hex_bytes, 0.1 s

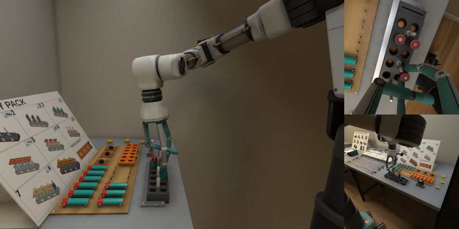R -21 277 543, 16 99 -1, 98 -16 -14, 43, tips 0 53 154, 13 6 202, -14 7 202. Base. Camera 351, 1 21 98, 100 -5 0

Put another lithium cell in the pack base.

7FF802809800800800D6D800800800800800800800800800800800800
